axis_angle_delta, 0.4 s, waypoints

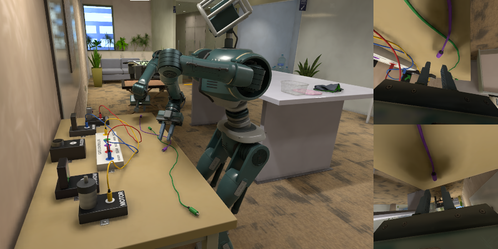R 364 -422 55, -14 -69 -72, 98 -20 1, 27. L 348 72 55, 42 56 -71, -80 60 -1, 27. Base. Camera 606 1064 460, -32 -89 -32, -94 33 2

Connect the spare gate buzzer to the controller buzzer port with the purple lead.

right position: 0.4 -0.1 -4.1; rotation: -0.06 0.12 -0.99 5.3
left position: 0.0 1.1 -3.9; rotation: 0.02 0.06 -1.00 4.4
